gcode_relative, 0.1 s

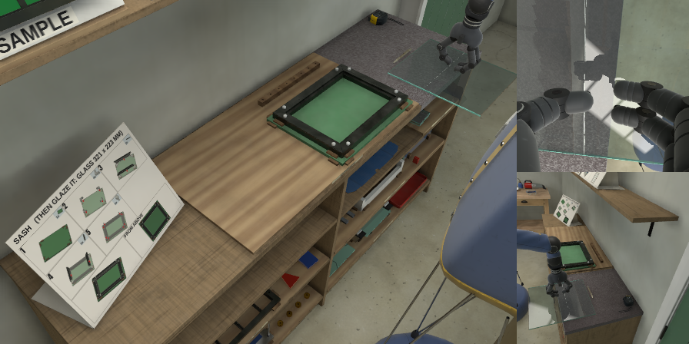R 398 -877 47, 8 -3 -100, -98 17 -8, 20, tips 0 -22 159, 15 20 160, -15 21 160. Base. Camera 163 823 1124, 37 -58 -73, -84 -54 0

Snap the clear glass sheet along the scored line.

G91 G1 X-23.9 Y1.2 Z0.2 A-0.1 B-1.2 C0.0 S20.1
